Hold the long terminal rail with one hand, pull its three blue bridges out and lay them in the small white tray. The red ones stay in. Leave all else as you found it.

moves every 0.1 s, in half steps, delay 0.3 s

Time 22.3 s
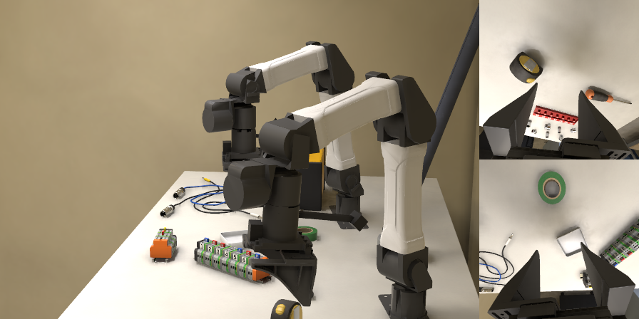C513 R515627699502600500507500400075 L527628550500600499506499400075

hold
L483502508497502508500
L458502522496506520500
L425506549493512533500
L398506583492522545500
L387504612495528552500
L385500628499532554500
L394496636503532553500
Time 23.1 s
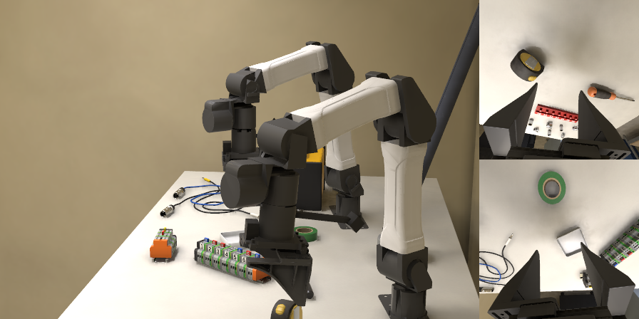C513 R515627699502600500507500400075 L524629551497600497503498400075

L404494641507532551500
L417490649511534549500
L429484654515534550500
L444480659517534548500
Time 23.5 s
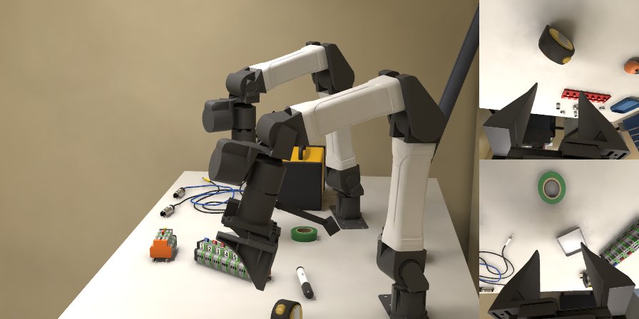C513 R515627699502600500507500400075 L509630569476597498485494401075

L456476663522534546500
L472474666524534543500
L486472667528534539500
L502476665529536535500
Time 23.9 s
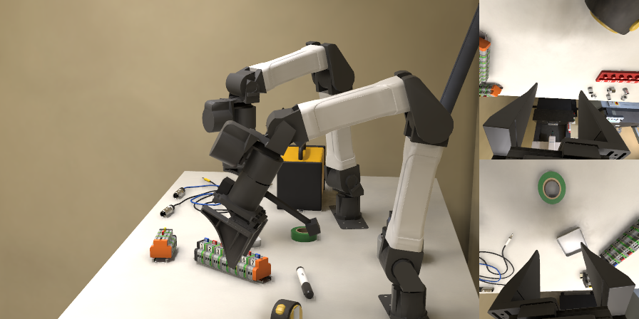C513 R515627699502600500507500400075 L500629591457590509467493406075

L516482662530536527500
L524506643523532516500
L529538619516528502500
L526556589509520493500
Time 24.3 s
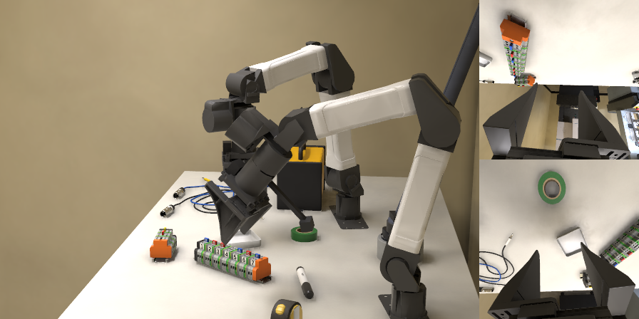C513 R515627699502600500507500400075 L498627615447580527449495414075

L522560562503514488500
L518552540501510488500
L516532526
L508518519502504496500
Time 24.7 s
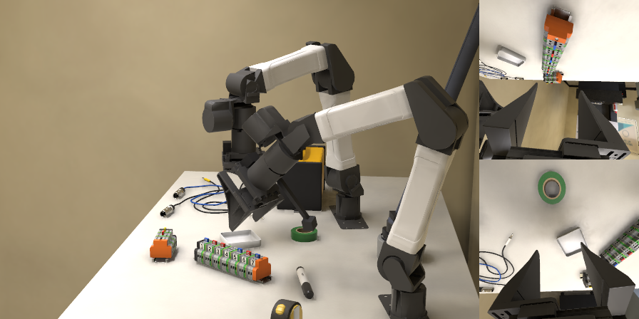C513 R515627699502600500507500400075 L503629634449575542435498424075

hold
hold
hold
L501512508
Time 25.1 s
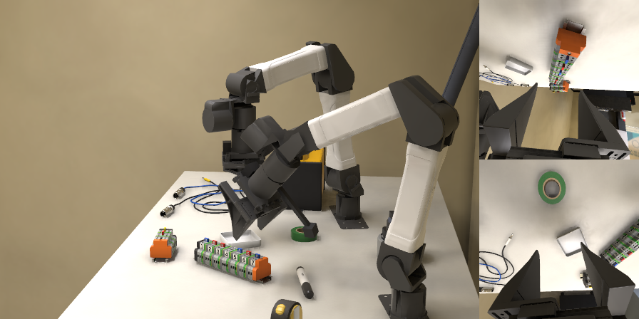C513 R515627699502600500507500400075 L505634638454577544432501426075

L486520517500502504500
L469534525497504508500
L465564529493506505500
L467592527492506503500
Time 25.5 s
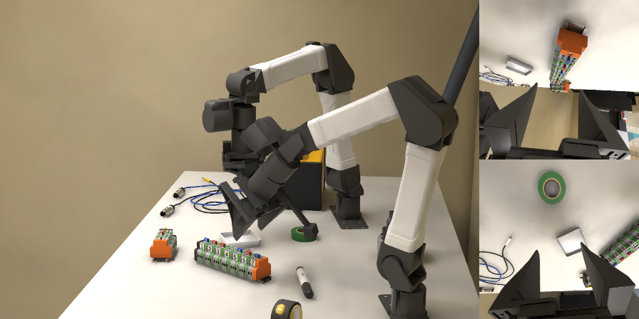C513 R515627699502600500507500400075 L505635638454577544432501427075

L474602522490506499500
L480600518490506499500
L480576518494506499500
L478550518
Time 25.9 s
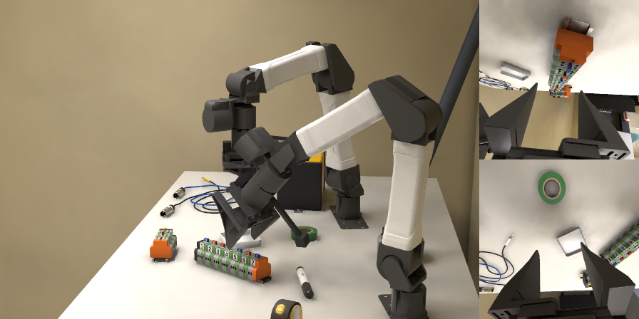C513 R515627699502600500507500400075 L501641641454578543431499428075

L481526514500504504500
hold
hold
L491504507
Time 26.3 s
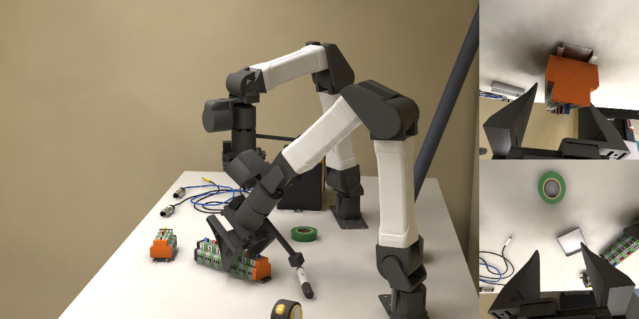C513 R515627699502600500507500400075 L499654643458581540430499429075

L493504507500502504460
L493504507500502504460
L493504507500502502460
L495506506500502502460
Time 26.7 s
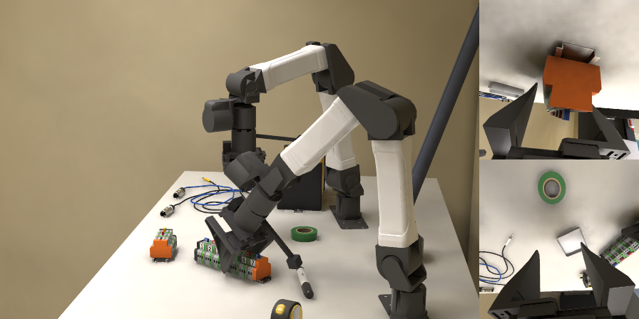C513 R515627699502600500507500400075 L498655643458581540429499429073

R496500498500498500493 L495504506500504502490
R481498486502492504500 L500500504500516500490
R461496470501482508484 L506494503500528498490
R433494443499472514500 L506496501500544496500
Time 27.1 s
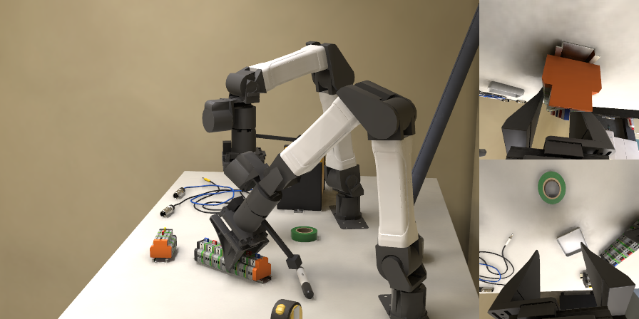C513 R515627699502600500507500400075 L498655644457581541429498429047

R416494416498462518483 L504498500500554496500
R411496399496456522500 L500500498500552498500
R412500389496454522488 L498504502500546498500
R419510384496454522500 L500506504
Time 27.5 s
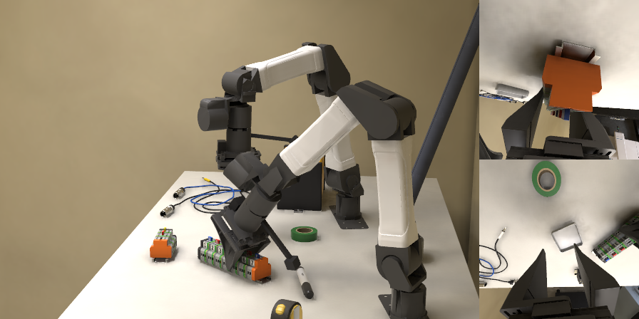C513 R510626694498600499513499401041 L499655644462581545423499436047

R425520382498456520500 L502506504
R438534394500462516500
R452544411503468512500
R468546435503476508500 L506506501
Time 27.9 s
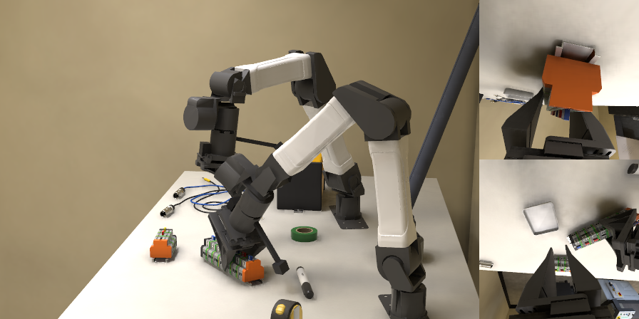C513 R498625677489599494533498406023 L497654643469581550413498451047

R476540456504484504497
R481528470504488504497
R482518480
R485510487
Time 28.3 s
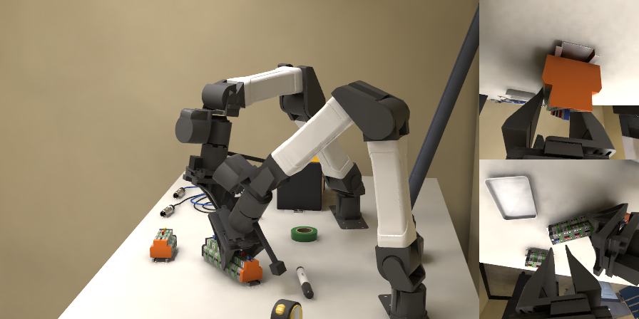C513 R492631664485599492546500411021 L497654643471580552412498453047

hold
hold
hold
R480530500500492502500
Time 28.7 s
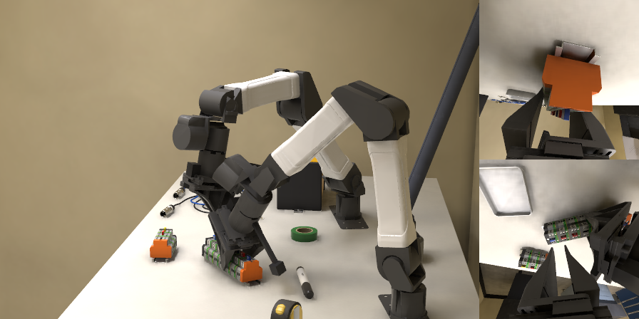C513 R491632661485598492549500413020 L497654643471580552411498454047

R467548505496490502500
R461560506496490504500
R467564509496492502500
R479556510
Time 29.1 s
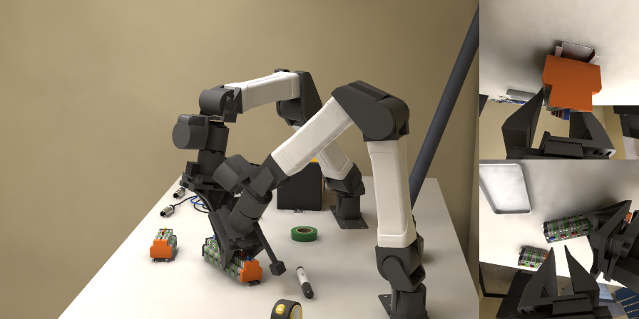C513 R490632661484598491549500413020 L497654643471580552411498454047

R491544507496496500500
R498532502
hold
hold
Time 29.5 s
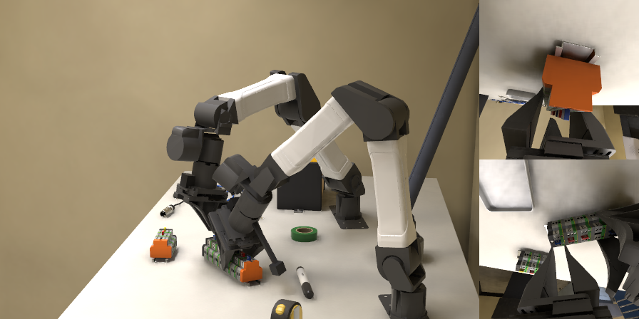C513 R486640664484598491552500414020 L497654643471580552411498454047

R498492498498500502500
R502482500
R502478498
R500482496498502504500
R502504498498502502500
R504526500500502500500
R504532502
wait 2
R504532502502502496480
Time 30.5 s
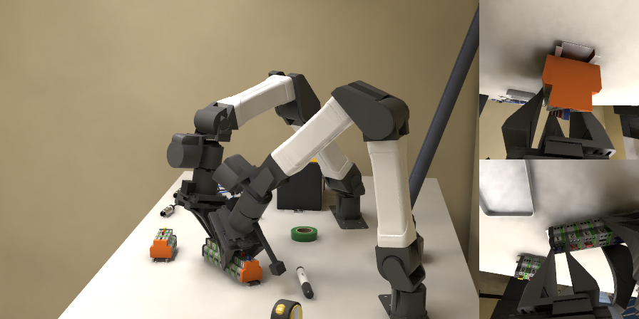C513 R487643664485598491552501415020 L497654643471580552411498454047

hold
hold
hold
R504524502 L508510497497502494500
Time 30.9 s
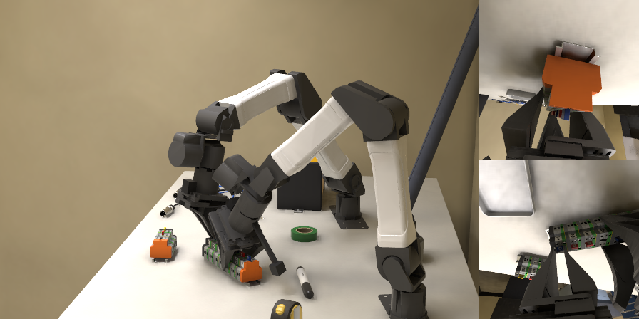C513 R487643664483598490552501415016 L497654643471580552411498454047

R504494500500500500500 L530532479489500485500
R504458498498500502500 L556556457480496474500
R504432498493498505500 L587582436470494461500
R506408499491498509500 L615604417461494448500
R506388497487498513500 L632616402455494441500
R507370495484498517500 L645624393450492435500
R507362495482498518500 L645626391
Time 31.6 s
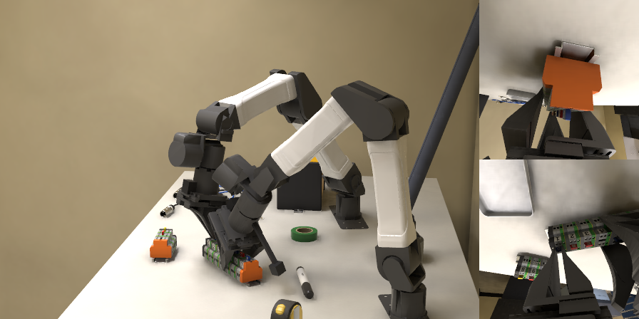C513 R487643664483598490552500415010 L497655643471581552411498454047

R507358495480498520500
R507360495
R507374495 L637618395
L630614400451492441500
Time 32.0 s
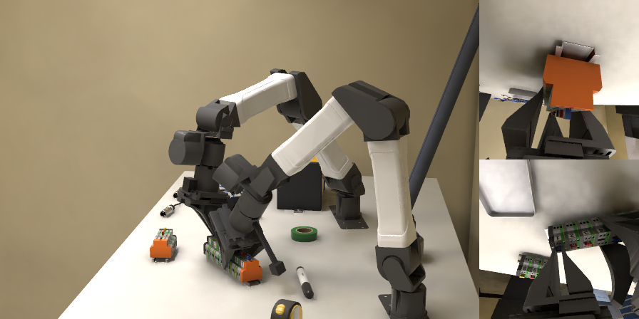C513 R488641664484598490552500415010 L498655643472581552411498455047

L624612403455494443500
L624612405
R512502499500498496500
hold
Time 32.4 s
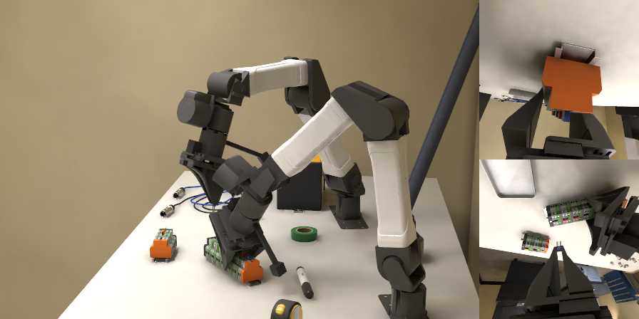C513 R487623663473594481553497415010 L498655643473581552411499454047

R510502497
hold
R506500499498498500500 L619608409457494446500
R489490505488498517500 L593584429466494459500
R472482517479500534500 L561554452476496474500
R479486548473502546500 L531524475487496489500
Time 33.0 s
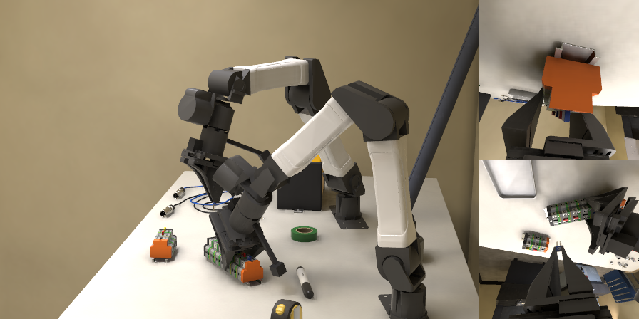C513 R488623664474595481553498415010 L498655643473581552411499454047

R491492575473504552500 L503500494498498500500
R503518591480506542500 L499494494498498502500
R517552592491506527500 L499496494
R519576572501504512500 L499496494
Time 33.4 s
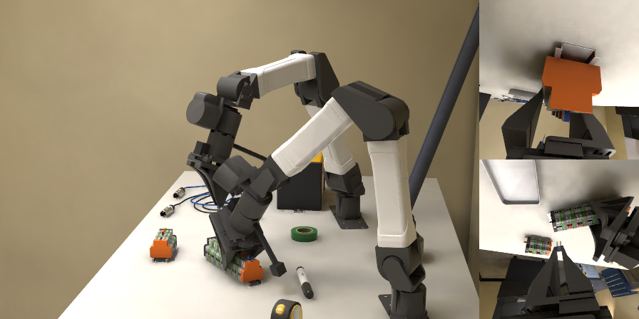C513 R490626669468592478552497415010 L498655643472580553411499455047

R519590552506502503500
R511592533508500499500
R502586520506500499500
R497574512504500500500
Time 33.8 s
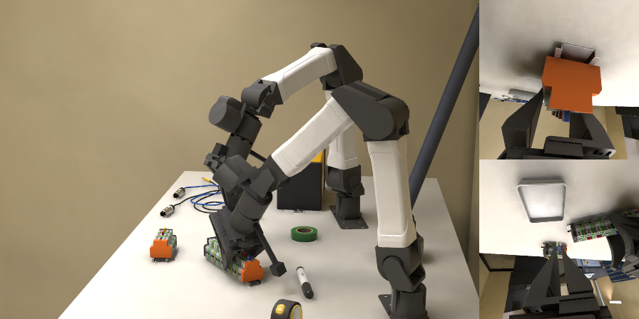C513 R496635684460589477549499413010 L498655644472580553411499455047

R493564509504500500500
R497548510504500500500
R497532508504500500500
hold
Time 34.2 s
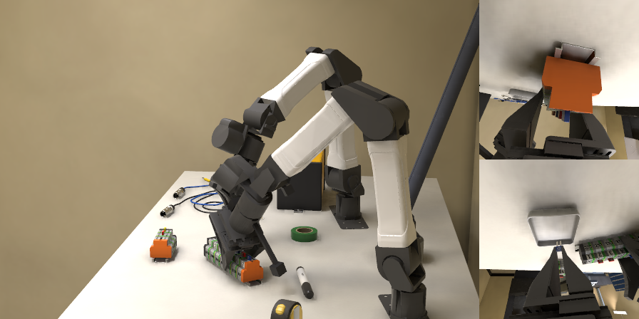C513 R499647688463591480549500413010 L498655644472580553411499455047

hold
hold
hold
R499514508504502500511 L499498492496498502528
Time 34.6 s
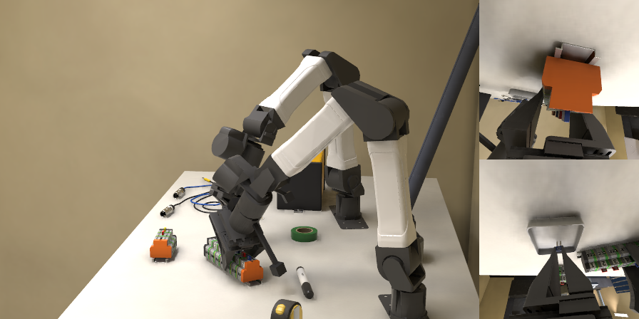C513 R499650688464591480549501413010 L498655644472580553411499455047

hold
hold
hold
R499508506502498500500 L503496494
R499476494496488504500 L505490492504502502500
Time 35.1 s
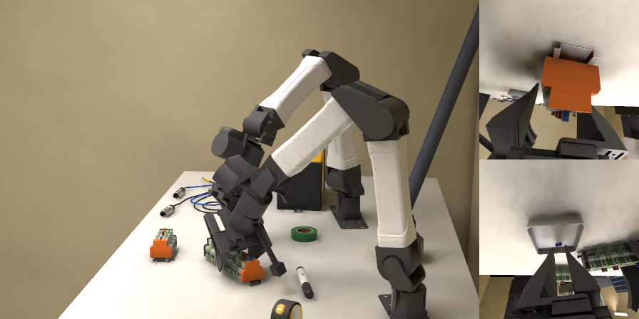C513 R499650688463591480549501413021 L498655644472580553411499454071

R500436480491474509500 L511484489508506505500
R503390470484460519500 L518482478509508507500
R504354458479446526500 L523480466511508507500
R503354446482430524500 L522482456511506509500
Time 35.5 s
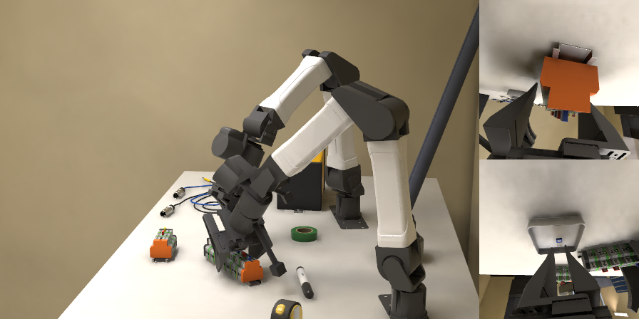C513 R499650688463591480549501413021 L497655643471580553411498454075

R510386437490418517500 L525484452
R517434431501408506500 L531488451510504505500
R523470432508404497500 L535492453506504501500
R521494430511404493500 L530492459
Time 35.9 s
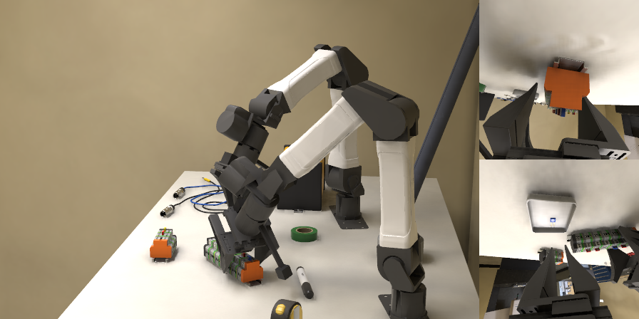C513 R498635684459585467564501423021 L501654638471578555411499455075

R517504429509402493497 L525494466504502498500
R519506426503402494497
R520506420499402494500
R522508414494402495500
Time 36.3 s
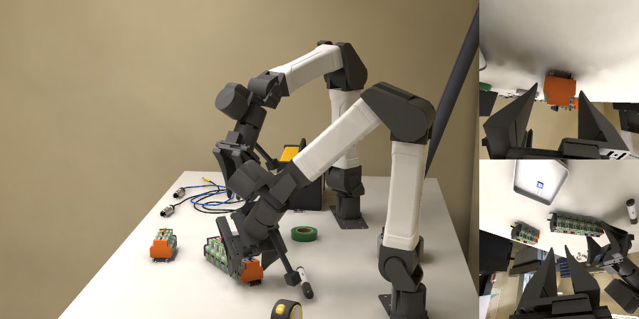C513 R498625675468582453586504449021 L504653632470577557411498455075

R525514410490404495500 L513500495500504498460
R529526410487406493500 L513500495500502498460
R530536415485410491500 L513500495500502498460
R528544422485422489500 L511500495500502500460
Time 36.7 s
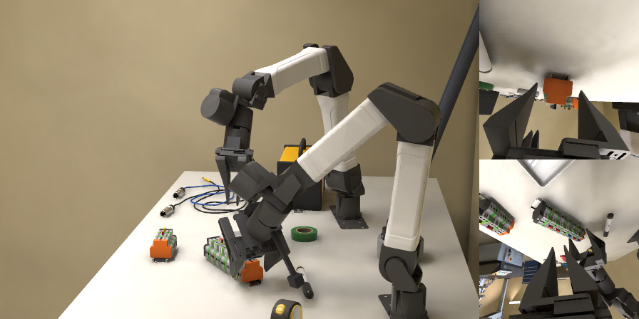C513 R497625663493584446600504493018 L505652629470576558411499455075

R526548434487434489500 L511500495500502500490
R525544446489450489500 L511500495500502500490
R522536458491462491500 L511500495500502500490
R517524469
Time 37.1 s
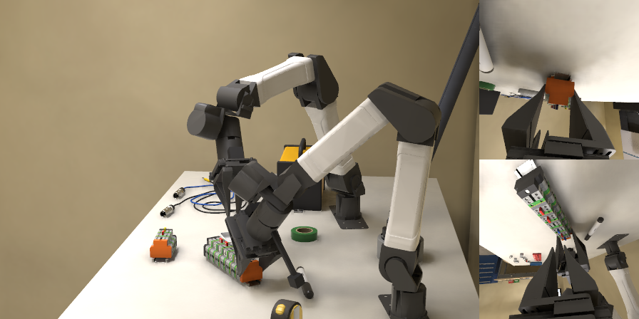C513 R498628651513581443596504527018 L506652629470576558411499455047

R512514477
hold
R507504487
hold
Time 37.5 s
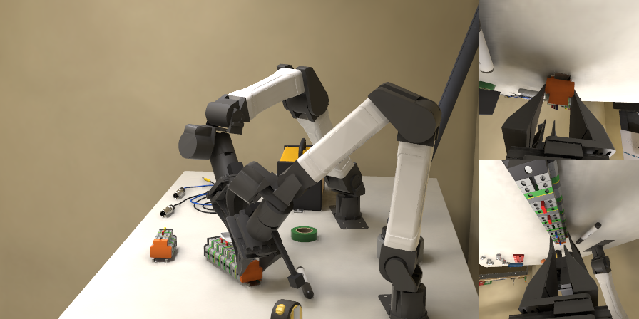C513 R500635644530578445587501549018 L506652629470576558411499455047

hold
R506522482499500494500
R506538476499504492500
R506554475
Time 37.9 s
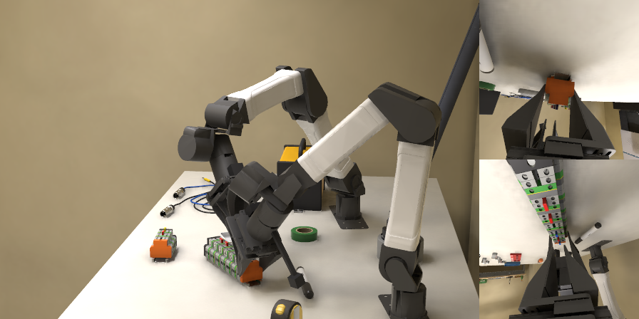C513 R500635643531577445586502551018 L506652629470576558411499455047

R508564475
R513568485501502492500
R515564491503502490500
R513548493
